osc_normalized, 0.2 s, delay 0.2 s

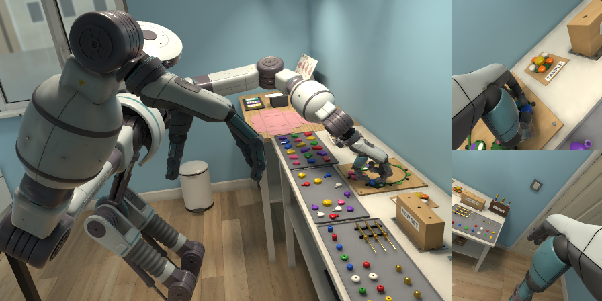R 475 -702 1300, 0 0 -100, 100 0 0, 119, tips 21 -14 152, 30 130 154, 6 130 155. L 880 -2 879, 0 0 -100, -99 12 0, 6, tips 24 -38 133, 27 -74 136, 9 -55 78. Camera 611 -1231 1546, -19 91 -37, 98 15 -13

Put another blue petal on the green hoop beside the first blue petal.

[0.000, 0.000, 0.000, 0.000, 0.000, 0.000, -1.00, 0.000, 0.000, 0.000, 0.000, 0.000, 0.000, 0.000, 0.000, 0.000, 0.002, -0.003, -0.003, 0.000, 0.000, 0.000, 1.00, 0.000, 0.000, 0.000, 0.000, 0.000, 0.000, 0.000, 0.000, 0.000]
